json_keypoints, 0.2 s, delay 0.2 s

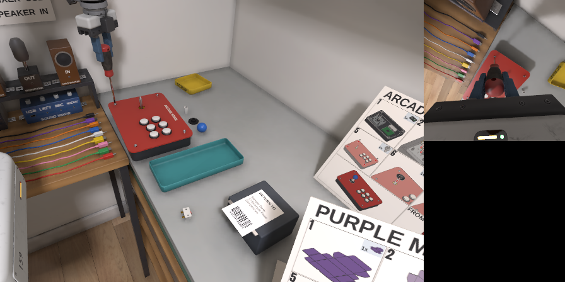R 423 495 227, 0 1 -100, 79 62 1, 31. Base. Camera 316 -346 554, 40 66 -63, 88 -48 6
{"arm": {"points": [423.1, 494.2, 346.9, 403.5, 479.2, 226.7, 443.5, 510.8, 227.0]}, "base": [0.0, 0.0, 0.000]}

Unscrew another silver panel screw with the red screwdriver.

{"arm": {"points": [422.5, 494.3, 340.7, 414.8, 476.1, 220.5, 431.8, 514.0, 220.9]}, "base": [-0.1, 0.0, 0.000]}
